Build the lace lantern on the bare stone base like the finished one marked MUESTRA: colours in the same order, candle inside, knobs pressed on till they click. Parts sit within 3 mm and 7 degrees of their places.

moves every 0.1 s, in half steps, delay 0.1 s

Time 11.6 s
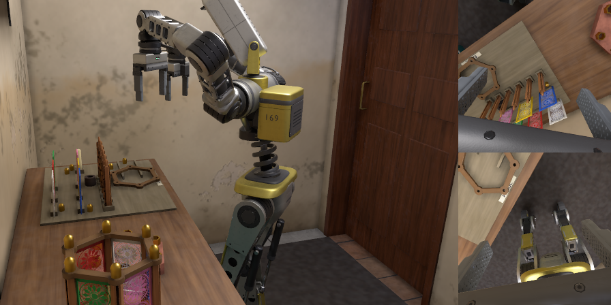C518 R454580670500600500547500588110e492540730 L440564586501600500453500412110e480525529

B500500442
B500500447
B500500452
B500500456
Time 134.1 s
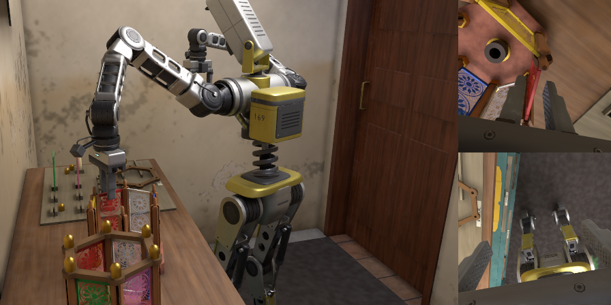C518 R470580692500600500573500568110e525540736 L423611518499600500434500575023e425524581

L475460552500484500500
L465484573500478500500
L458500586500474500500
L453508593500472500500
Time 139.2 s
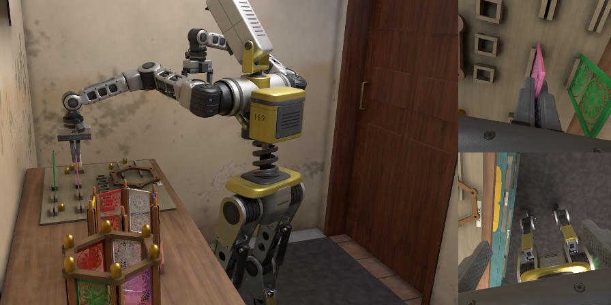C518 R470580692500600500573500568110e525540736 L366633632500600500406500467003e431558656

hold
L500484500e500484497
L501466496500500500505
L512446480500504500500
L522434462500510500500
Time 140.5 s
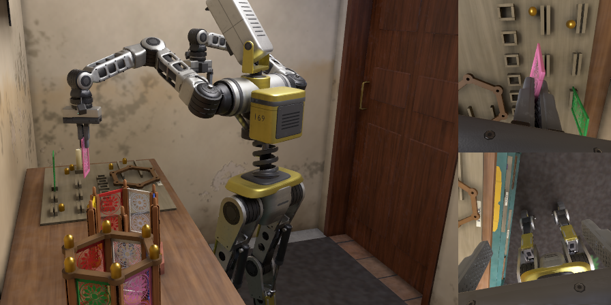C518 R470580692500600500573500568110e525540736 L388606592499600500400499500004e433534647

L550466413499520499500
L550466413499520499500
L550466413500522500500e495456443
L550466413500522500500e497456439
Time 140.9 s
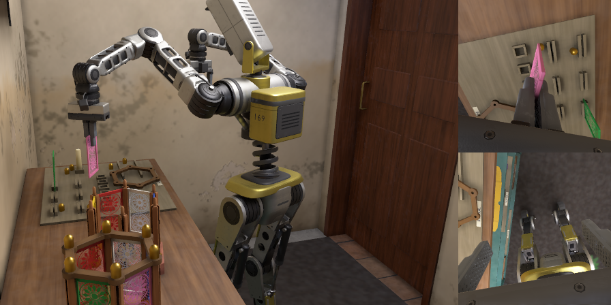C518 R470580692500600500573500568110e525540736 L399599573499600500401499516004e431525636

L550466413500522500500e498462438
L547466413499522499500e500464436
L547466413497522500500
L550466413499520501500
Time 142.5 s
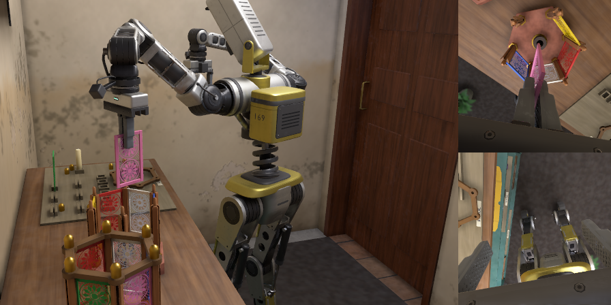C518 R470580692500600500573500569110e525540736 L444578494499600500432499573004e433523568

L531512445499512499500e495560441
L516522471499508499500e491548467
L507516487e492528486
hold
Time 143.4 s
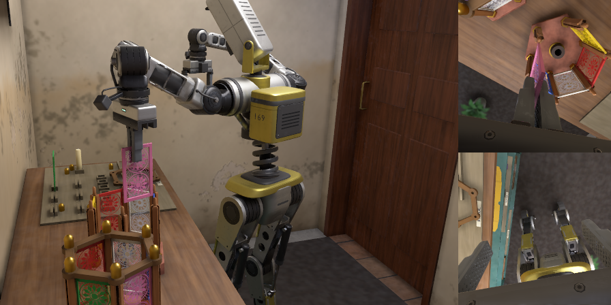C518 R470580692500600500573500568110e525540736 L447584489500600500435500576004e431536559

L500534500e483534497
L500532500e486530497
L501526501e489524497
L501514501
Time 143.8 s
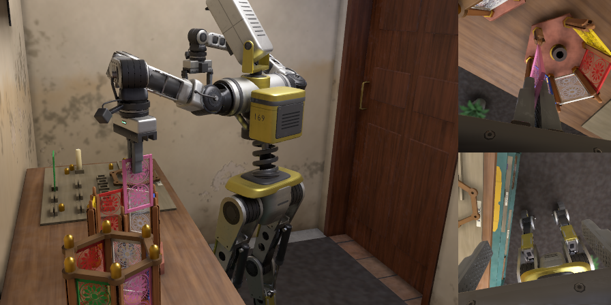C518 R470580692500600500573500569110e525540736 L447590488500600500435500576004e428542558

L500504500
hold
hold
L500514500e494516497
L500534500e489532497
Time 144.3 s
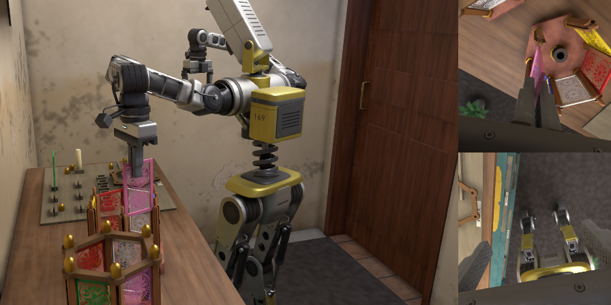C518 R470580692500600500573500569110e525540736 L447591488500600500435500576004e427544558

L500556500e490528498
L500574500e490530498
L500582500e490534498
L500582500
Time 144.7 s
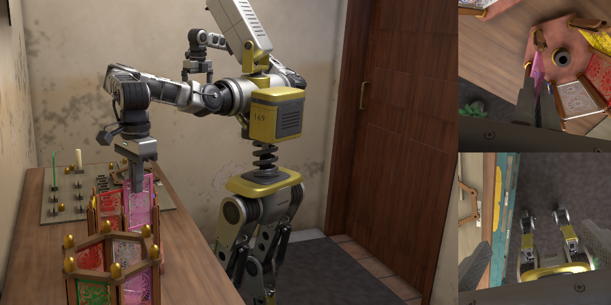C518 R470580692500600500573500568110e525540736 L447607488500600500435500576004e425551557

L500572500
L500556500
L500540500
L500526500
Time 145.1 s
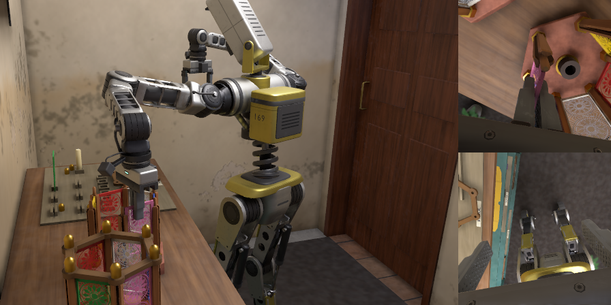C518 R470580692500600500573500568110e525540736 L447620488500600500435500576004e425554556

L500514500
hold
hold
hold
L500502500500500500519
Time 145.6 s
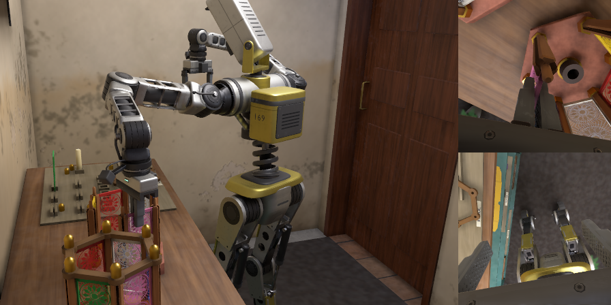C518 R470580692500600500573500568110e525540736 L447622488500600500435500576004e425554556

hold
L500502500
hold
L500490500
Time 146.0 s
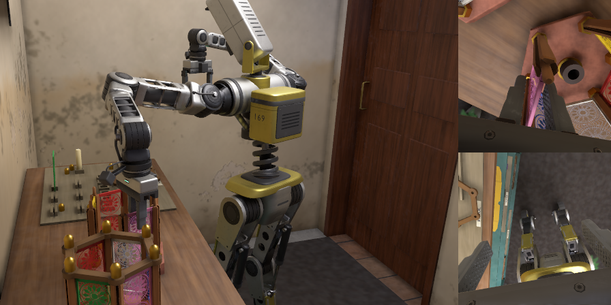C518 R470580692500600500573500568110e525540736 L447622488500600500435500576023e425554556

L500474500
L497452503
L494430508500498500500
L483434525500492500504
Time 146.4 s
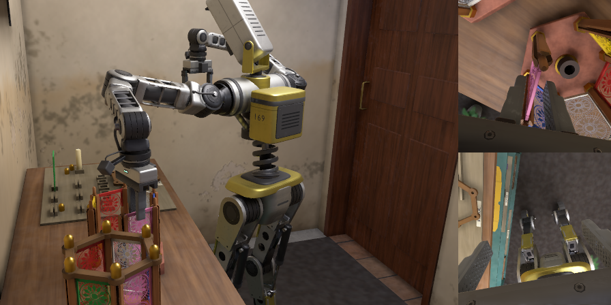C518 R470580692500600500573500568110e525540736 L446610490500600499434500575023e424551558

L462458550500488500500
L448482570500482500500
L441498582501480499500
L436506587501478499500
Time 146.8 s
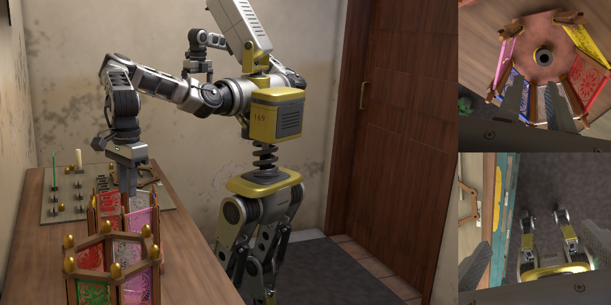C518 R470580692500600500573500568110e525540736 L436607503500600499426500567027e419541573

L436506587501478501500
L436506587501478501500
L436506587501478499500
L436506587501478499500
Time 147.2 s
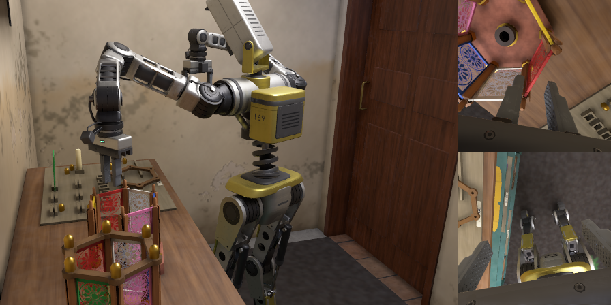C518 R470580692500600500573500568110e525540736 L420608525500600499414501552027e415536593

L436506587501478501500
L436506587501478501500
L436508587500478500500
L435508585500478500500
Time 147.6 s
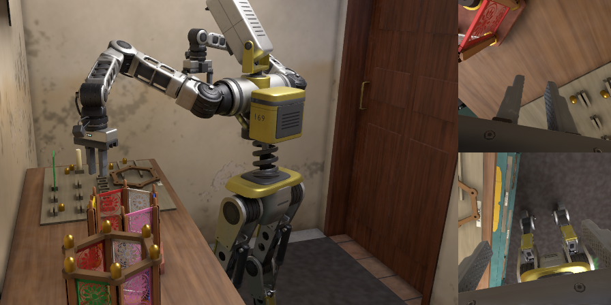C518 R470580692500600500573500568110e525540736 L408610542500600499408500539027e414538612

L436506587501478501500
L436506587501478501500
L435506585500478500500
L435508585501478499500
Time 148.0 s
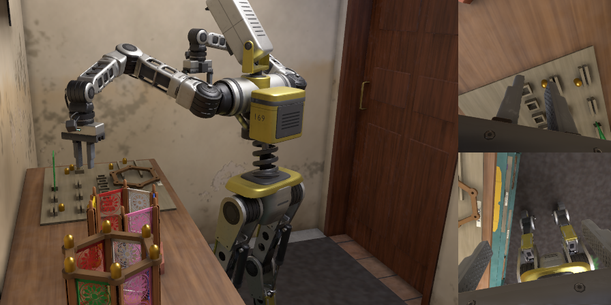C518 R470580692500600500573500568110e525540736 L393611561500600499403500523027e417542628

L436508587501478501500
L436506587501478501500
L436506587500478500500
L435508585500476500500
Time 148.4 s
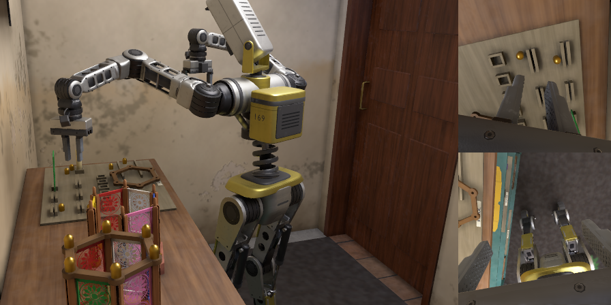C518 R470580692500600500573500568110e525540736 L377613583500600499400500504027e420547639

L435508585501476501500
L435506585501478501500
L436506587500478500500
L436508587500478500500
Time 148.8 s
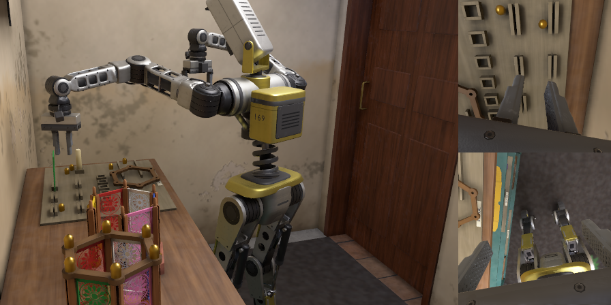C518 R470580692500600500573500569110e525540736 L365615600500600499401500489027e421553644

L436508587501478501500
L436508584501476501500
L438510582501478501500
L449516566501482501500
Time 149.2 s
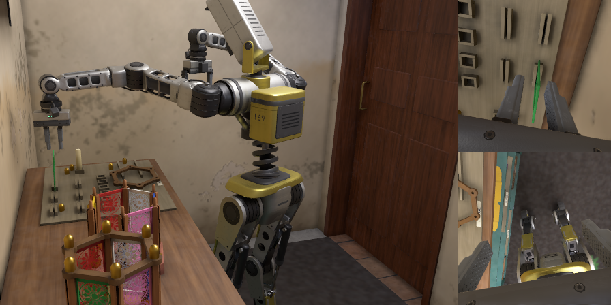C518 R470580692500600500573500568110e525540736 L351617619500600499404500473027e419558642

L468522539501488501500
L484518518501494501500
hold
hold
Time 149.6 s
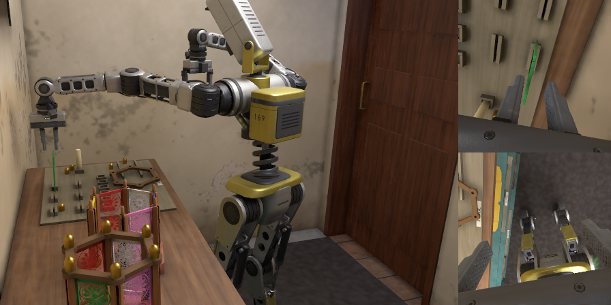C518 R470580692500600500573500568110e525540736 L347620625500600500405500467027e417561640

L500500500
hold
hold
L500512500
L500528503
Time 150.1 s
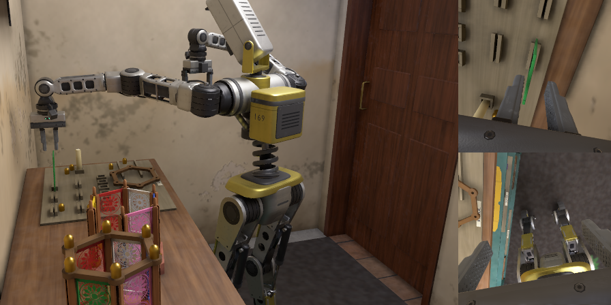C518 R470580692500600500573500568110e525540736 L347622625499600500405499467027e417562640

L500544503
L500552500
L499542499500498500500
L500528500
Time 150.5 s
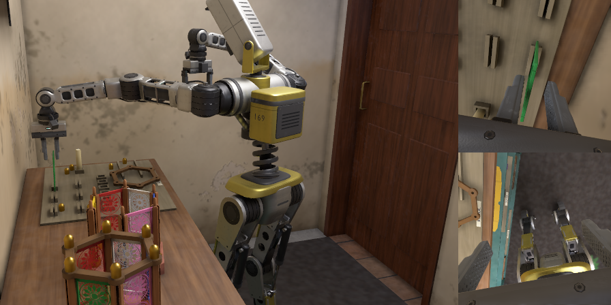C518 R470580692500600500573500569110e525540736 L346632625500600500406500467027e417567640

L500514500
hold
hold
L500498500500500500495
hold
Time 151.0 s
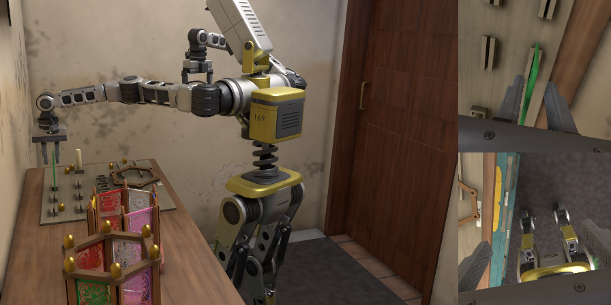C518 R470580692500600500573500568110e525540736 L346633625500600500406500467022e417568640

L500500500500500500495
hold
L500500500500500500495
hold
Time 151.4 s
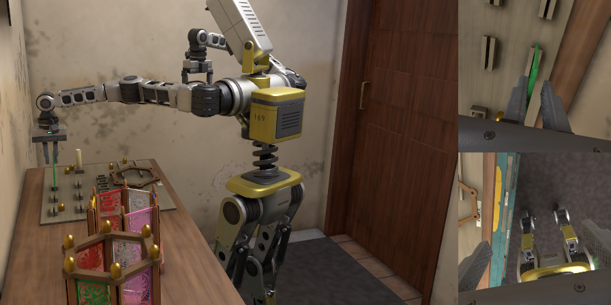C518 R470580692500600500573500568110e525540736 L346633625500600500406500467012e417568640

L500500500500500500497
hold
L500500500500500500497
hold
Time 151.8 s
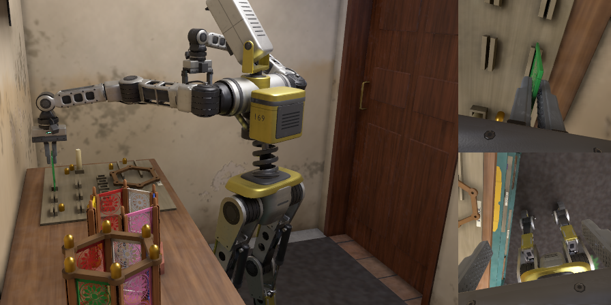C518 R470580692500600500573500568110e525540736 L347633625500600500406500467004e417568640

L500500500500500500497
hold
hold
L500500500499500501505
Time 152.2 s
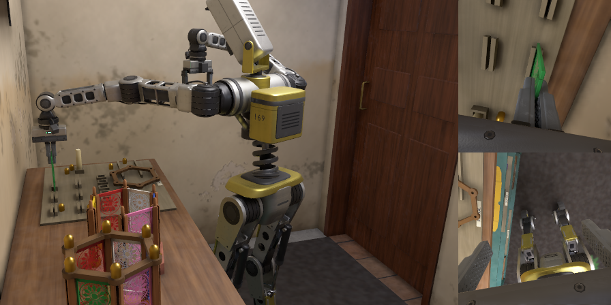C518 R470580692500600500573500568110e525540736 L347633625500600500406500467003e416568640

hold
hold
L499500499500500500500
hold
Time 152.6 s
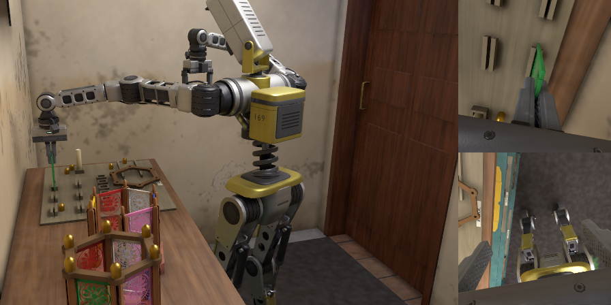C518 R470580692500600500573500568110e525540736 L347633625500600500406500467003e417568640

hold
hold
L500484500
L501466496
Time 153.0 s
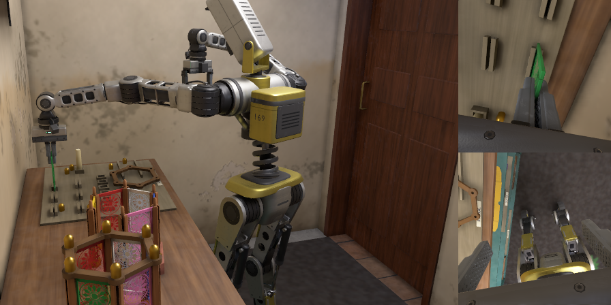C518 R470580692500600500573500568110e525540736 L347630625500600500406500467004e417567640

L510446482500496500500
L523436464500492500500
L538444441500490500500
L548458423500486500500
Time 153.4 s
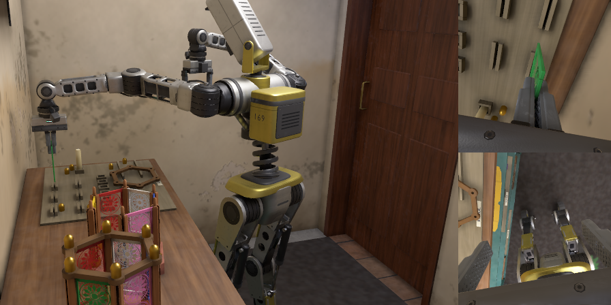C518 R470580692500600500573500568110e525540736 L351619617499600500407499462004e419559643

L551464415500484500500
L551466415499486499500
L552466416499486499500
L552468416499484499500e497468483
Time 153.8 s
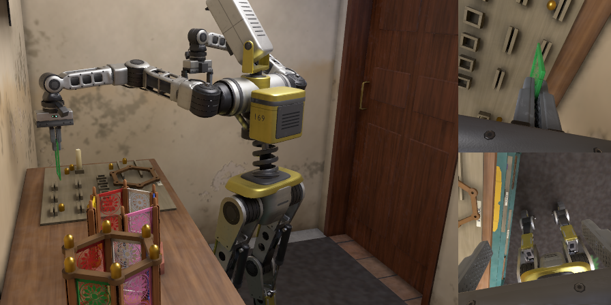C518 R470580692500600500573500568110e525540736 L363611598499600500412499452004e420553642

L551468415500484500500
L551466415500484500500
L551466415499484499500
L551466415499484499500
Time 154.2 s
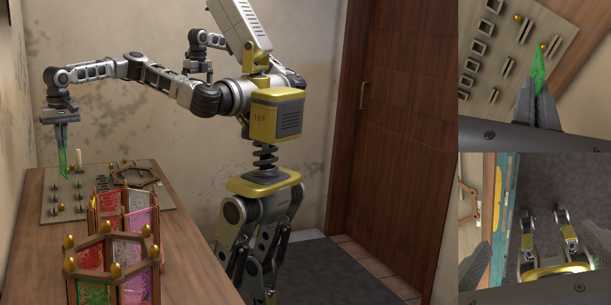C518 R470580692500600500573500568110e525540736 L374604579499600500419499441004e419546637

L552466416500486500500
L552468416500486500500
L551468415500484500500
L551466415499484499500
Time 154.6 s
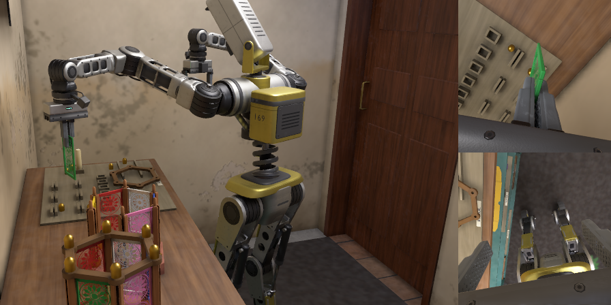C518 R470580692500600500573500568110e525540736 L386596561499600500427499432004e416541626

L551466415499484499500
L551466415500484500500
L550466416500484500500
L550468416500486500500
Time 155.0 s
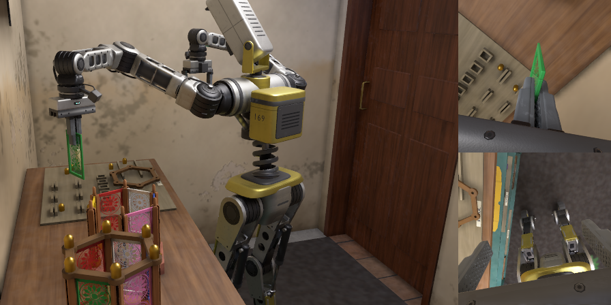C518 R470580692500600500573500568110e525540736 L397589542500600500436500423004e414537612

L551468415500486500500
L552468413500484500500
L552472413499484499500
L552476413499484499500
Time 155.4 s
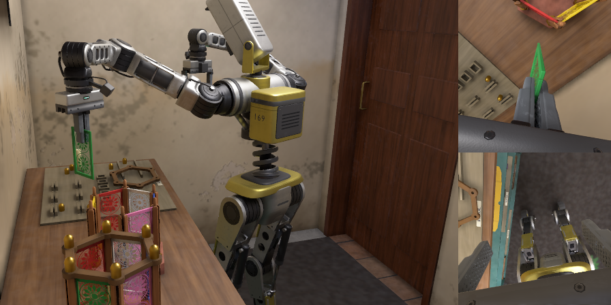C518 R470580692500600500573500568110e525540736 L410581520500600500446500416004e416535594

L552480413499484501500
L552486410499484501500
L552490410499484501500e533502410
L552494410500484500500e540506412
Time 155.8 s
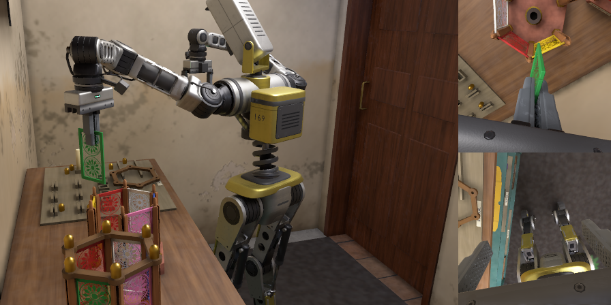C518 R470580692500600500573500568110e525540736 L421578503499600500456500410004e421535574

L551500415500484500500e544512416
L545508423497486500500
L531516448497490500500
L516520473
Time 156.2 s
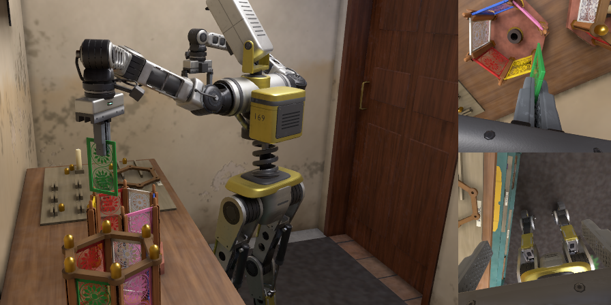C518 R470580692500600500573500568110e525540736 L431580487500600500465500406004e430538558

L504512490
L500504497
hold
hold
L499508501500498500500
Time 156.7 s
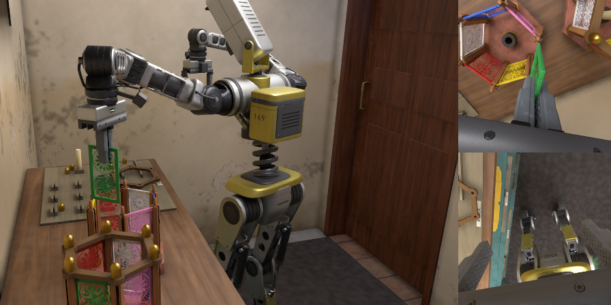C518 R470580692500600500573500568110e525540736 L431582486500600499466499406004e430538557

L500520503
L501530501
L500534500e487522501
L500530500e487526498
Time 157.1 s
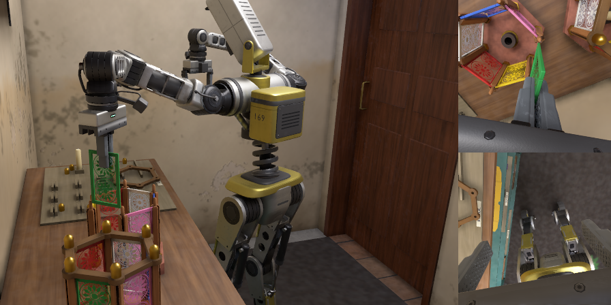C518 R470580692500600500573500568110e525540736 L431587486500600499466499406004e428542558

L500524500e490522498
L501514501
hold
hold
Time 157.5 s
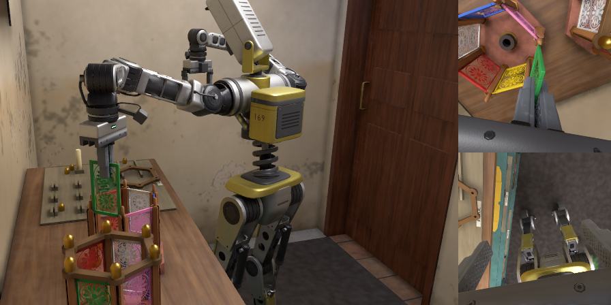C518 R470580692500600500573500569110e525540736 L431591486500600499466499406004e427544558

hold
L499514499
L499532499e492522497
L500556500e486534500
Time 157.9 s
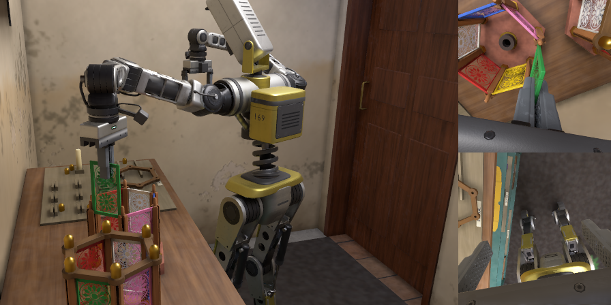C518 R470580692500600500573500568110e525540736 L431593486500600499466499406004e426546558

L500576500
L500584500
L500580500500498500500
L500570500
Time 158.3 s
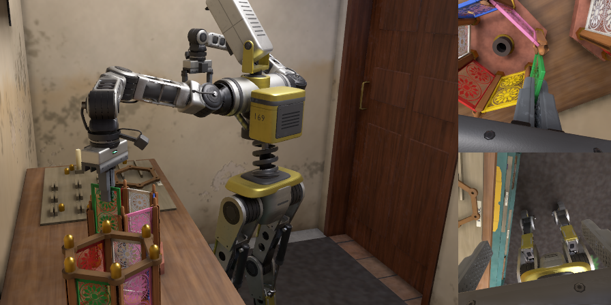C518 R470580692500600500573500569110e525540736 L431609486500600499466499406004e424552558

L500558500
L500540500
L500526500
L500514500
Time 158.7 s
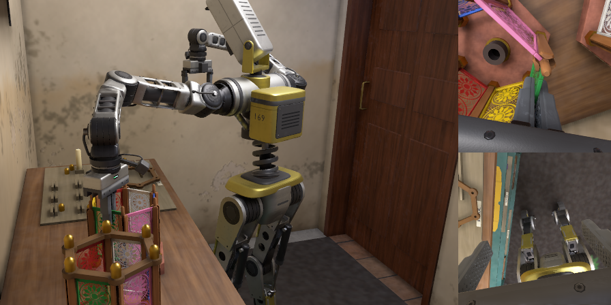C518 R470580692500600500573500568110e525540736 L431621486500600499467499406004e424554557

hold
hold
L500504500500500500519
hold
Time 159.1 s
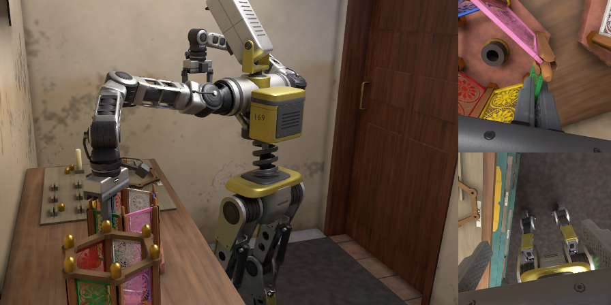C518 R470580692500600500573500568110e525540736 L431622486500600499467499406004e424554557

hold
hold
L500496500
L500482500
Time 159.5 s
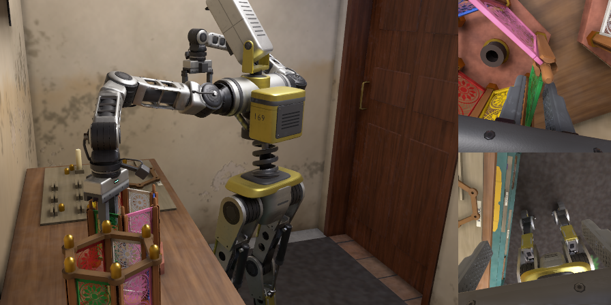C518 R470580692500600500573500568110e525540736 L431621486500600499467499406023e424554557

L500464500
L499438504500502500500
L496420513
L488432531500504500500
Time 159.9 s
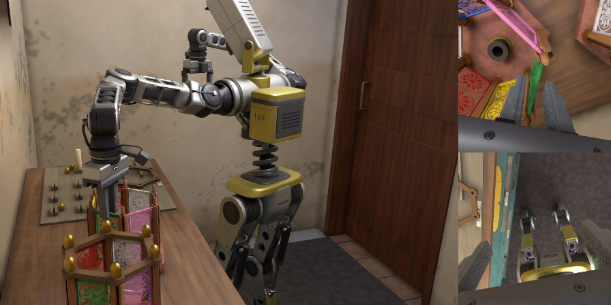C518 R470580692500600500573500568110e525540736 L431609487500600499466499406023e423550559

L478458552500508500520
L468478573500512500500
L462490590501514499500
L460498600501516499500
